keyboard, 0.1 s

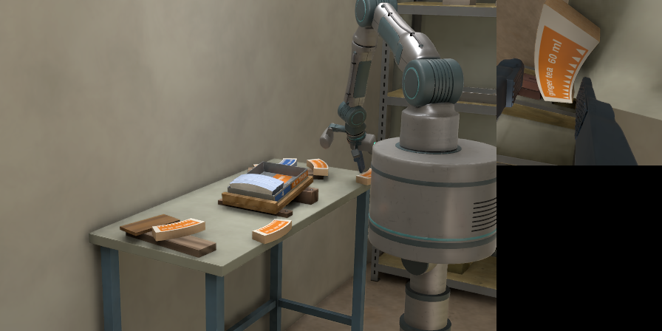R 413 665 2554, 25 87 42, -85 0 53, 66. Camera 704, 0 25 97, 100 -1 0

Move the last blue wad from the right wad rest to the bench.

> a15 r11 w3 q1
